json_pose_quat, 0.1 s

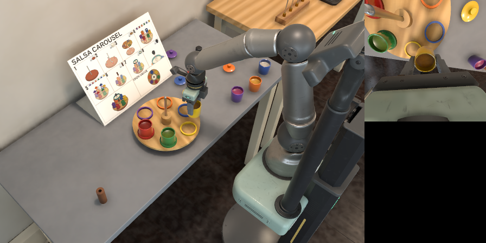R 409 92 138, 1 -1 -100, 26 -97 1, 53. Base. Camera -180 816 1203, 42 -47 -78, -74 -67 0
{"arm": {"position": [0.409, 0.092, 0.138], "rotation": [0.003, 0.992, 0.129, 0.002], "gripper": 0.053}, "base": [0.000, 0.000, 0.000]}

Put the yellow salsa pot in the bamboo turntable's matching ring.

{"arm": {"position": [0.400, 0.127, 0.131], "rotation": [-0.001, 0.984, 0.177, 0.000], "gripper": 0.041}}
